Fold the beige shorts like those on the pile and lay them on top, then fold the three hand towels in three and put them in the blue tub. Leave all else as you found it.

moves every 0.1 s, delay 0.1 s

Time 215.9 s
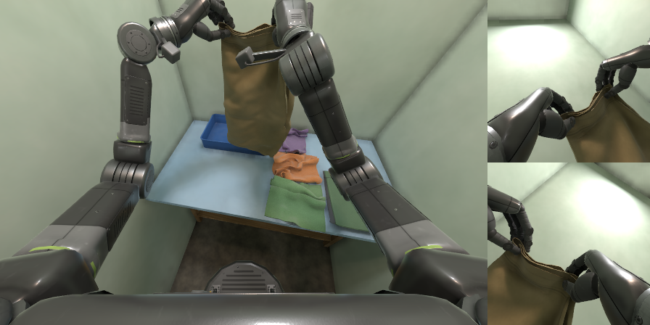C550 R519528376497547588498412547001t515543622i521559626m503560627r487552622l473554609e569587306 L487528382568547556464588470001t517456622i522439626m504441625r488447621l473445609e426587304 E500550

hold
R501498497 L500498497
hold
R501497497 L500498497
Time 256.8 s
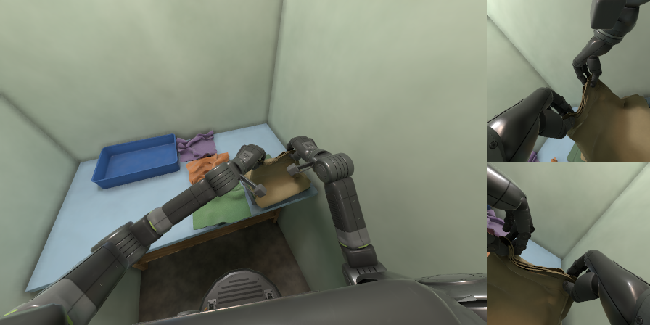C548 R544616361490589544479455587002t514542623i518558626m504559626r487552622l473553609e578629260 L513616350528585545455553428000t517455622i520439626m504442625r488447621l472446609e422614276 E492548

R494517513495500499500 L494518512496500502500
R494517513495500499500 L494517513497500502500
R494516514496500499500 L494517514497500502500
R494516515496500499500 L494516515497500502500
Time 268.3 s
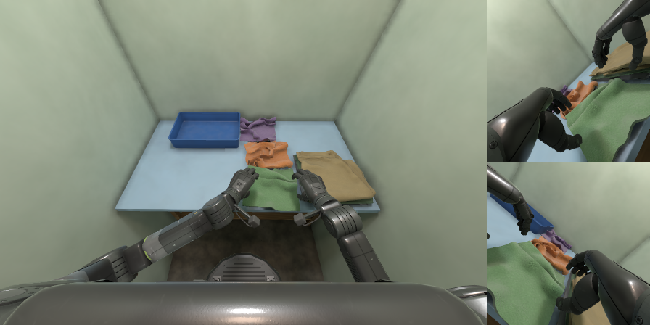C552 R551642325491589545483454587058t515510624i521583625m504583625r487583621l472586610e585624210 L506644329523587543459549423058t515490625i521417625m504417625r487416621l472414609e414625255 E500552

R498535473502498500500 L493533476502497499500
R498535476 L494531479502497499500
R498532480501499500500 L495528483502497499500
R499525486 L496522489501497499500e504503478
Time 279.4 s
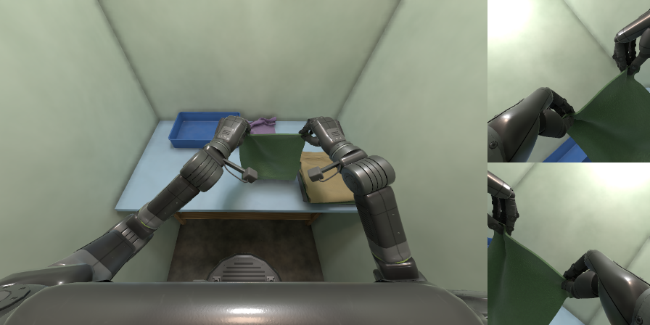C552 R547588347482571568482429568000t516541625i522552626m504552625r488547622l472549609e593622249 L499588347526570566474571435000t515453621i523445626m503445625r487451622l472450609e420618276 E500552

R487464518505500501500 L486465518504500498500
R483465518505500501500 L482466518505500498500
R480465517505500501500 L479466517505500498500
R480469515504500501500 L479469516504500498500
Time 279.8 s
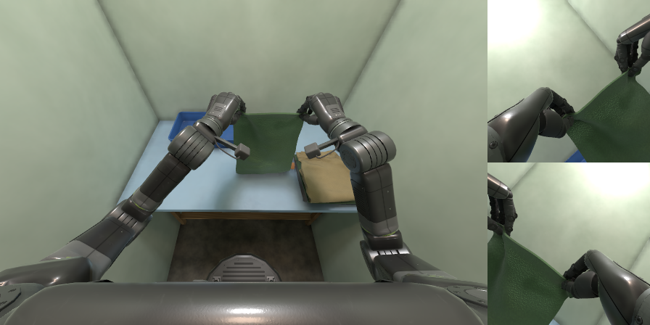C552 R542574354481566572483425564000t516541625i522552626m504552625r488547622l472549609e589619265 L494574354528566570475575439000t515453621i523445626m503445625r487451622l472450609e418611283 E500552

R481473512504500501500 L480473513504500499500
R485479509503500501500 L484479509503500499500
R489484506 L489484505
R495491502 L494491502
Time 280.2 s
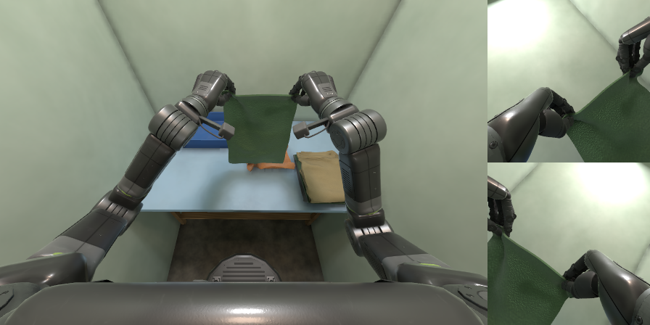C552 R535564360480562576484422560000t516541625i522552626m504552625r488547622l472549609e582616277 L487563360529562573477578443000t515453621i523445626m503445625r487451622l472450609e414606287 E500552

R498496499501500500500
hold
hold
hold
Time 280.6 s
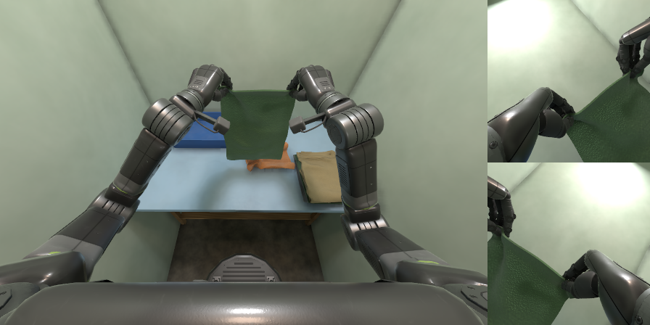C552 R534561361480562576484421560000t516541625i522552626m504552625r488547622l472549609e580615279 L486561361530562573477579443000t515453621i523445626m503445625r487451622l472450609e413604288 E500552

hold
hold
R501499498 L500499498
R501499497 L500499497
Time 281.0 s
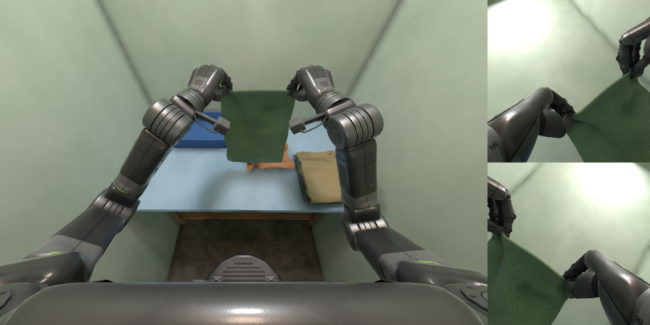C552 R534561361480562576484421560000t516541625i522552626m504552625r488547622l472549609e580615279 L486561361529562573477579443000t515453621i523445626m503445625r487451622l472450609e413604288 E500552

hold
hold
hold
hold
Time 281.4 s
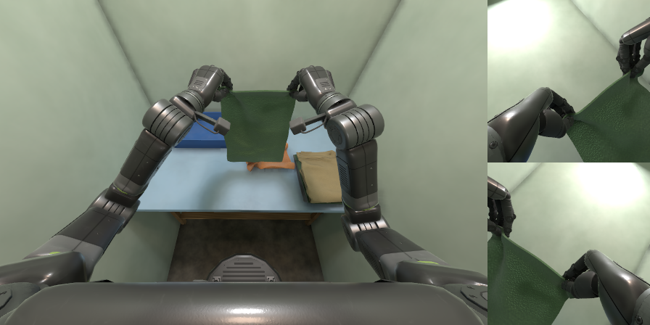C552 R534561360480562576484421560000t516541625i522552626m504552625r488547622l472549609e580615279 L486562361529562573477579443000t515453621i523445626m503445625r487451622l472450609e413605288 E500552

hold
hold
L500498499501500500500e515512495
Le530522492
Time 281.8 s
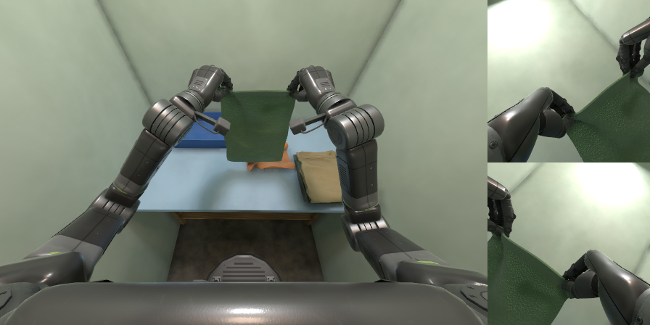C552 R534561360480562576484421560000t516541625i522552626m504552625r488547622l472549609e580615279 L486562361529562573477579443000t515453621i523445626m503445625r487451622l472450609e413605288 E500552

Le539526490
Le541523490
Le544520489
Le545517488
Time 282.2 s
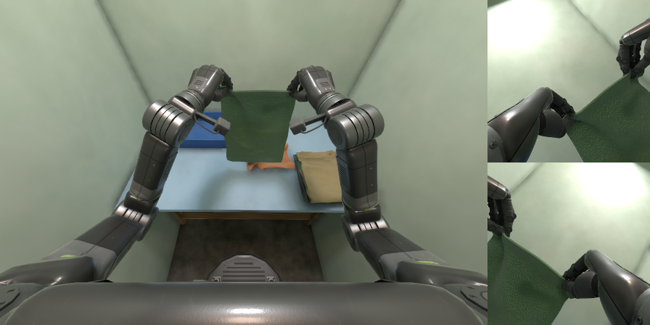C552 R534562360480562576484421560000t516541625i522552626m504552625r488547622l472549609e580615279 L486561361530561573477579443000t515453621i523445626m503445625r487451622l472450609e426613284 E500552

Le540512489
hold
hold
hold
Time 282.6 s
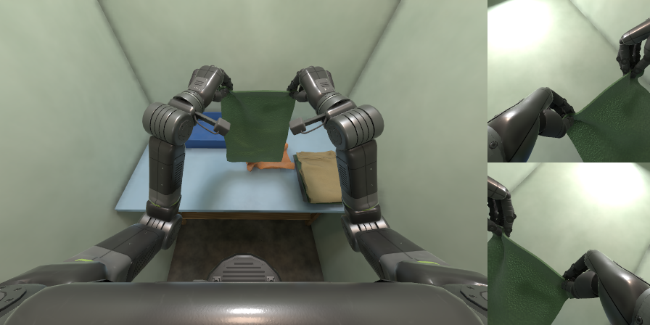C552 R534562360480562576485421560000t516541625i522552626m504552625r488547622l472549609e580615278 L486562361530561573477579443000t514453621i523445626m503445625r487451622l472450609e440618281 E500552

hold
hold
hold
hold
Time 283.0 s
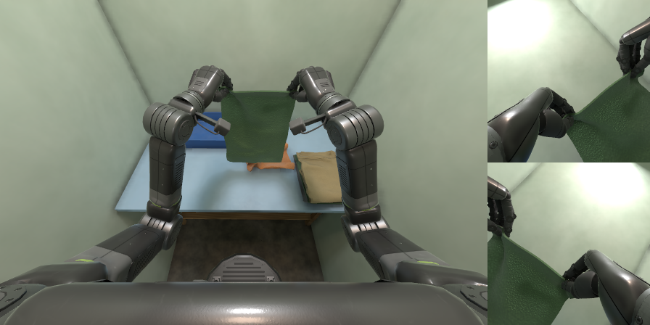C552 R534562360480562576484421560000t516541625i522552626m504552625r488547622l472549609e580615278 L486562361529561573477579443000t515453621i523445626m503445625r487451622l472450609e440618281 E500552

R493498501 L492499501500499500500e489498502
R485498504500499500500 L484499504e474495504
R474498509500498500500 L474498508500498500500e458491506
R467498511500497500500 L467498511500497500500e458490504
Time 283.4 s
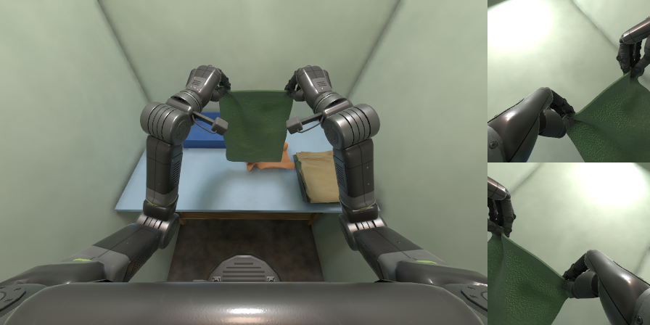C552 R531562361480562576484421560000t516541625i522552626m504552625r488547622l472549609e578615280 L483562362529561574477579443000t515453621i523445626m503445625r487451622l472450609e436617282 E500552

R464498512500497500500 L464498512500497499500e466492500
R464497512500497500500e483492515 L464498512500497499500
R465497512501497500500e494486517 L465498512500497500500
R466497512501497500500e501483518 L465498512500496500500
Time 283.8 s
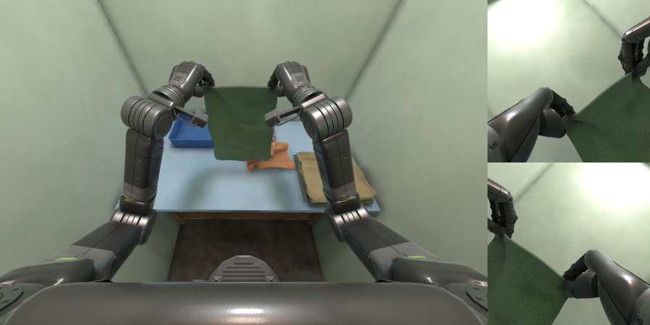C552 R518561366477562575482422559000t515541625i522552626m504552625r488547622l472549609e570613285 L470561367526561574480579442000t514453621i523445626m503445625r487451622l472450609e423614282 E500552

R466498512501497500500e498483518 L465498512500496500500r500501500
R465497512500497501500e496481519 L465498512500497500500
R464498512500497501500e498479520 L465498512500497500500
R465498512500496500500e499476520 L465498512500497500500
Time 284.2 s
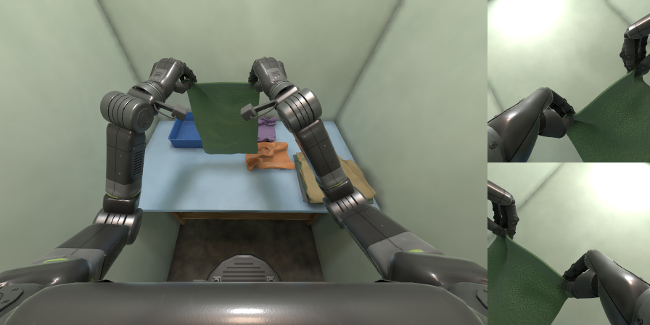C552 R504561372474562574480421558000t515541625i522552626m504552625r488547622l472549609e569606293 L456561372523562575483579441000t514453621i523445626m503445625r487452622l472450609e414612280 E500552

R469498511e498477518 L469498510501497500500
R474497509500497500500e497480515 L473497509501497500500
R480498507e497485512 L480498506
R487498504e498489508 L486498504500498500500
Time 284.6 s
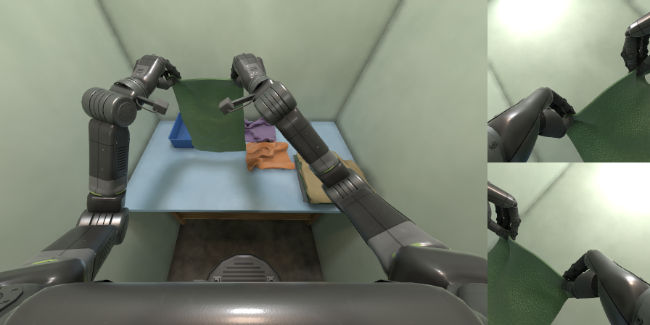C552 R491560376472562573477421557000t515541625i522552626m504552625r488547622l472549609e568597300 L444561376520561576485579440000t514453621i523445626m503445625r487452622l472450609e408609279 E500552

R494498502501499501500e500494504 L493498502
hold
hold
hold
